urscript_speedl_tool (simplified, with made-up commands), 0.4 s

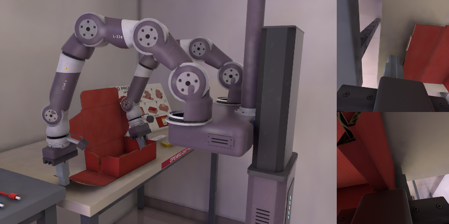R -85 409 1234, 35 92 -19, 50 -1 87, 13. L -325 393 885, 5 100 6, 49 -8 87, 0. Base. Camera 435, 0 18 98, 100 -2 0

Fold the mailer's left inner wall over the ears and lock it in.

right: speedl(in_tool([0.000, 0.001, 0.001, 0.00, 0.00, 0.00]), a=5)
right: rq_move(245)
left: speedl(in_tool([-0.001, 0.033, 0.040, -0.21, 0.00, 0.00]), a=5)
left: rq_move(250)
set_base([0.000, 0.000, 0.000])
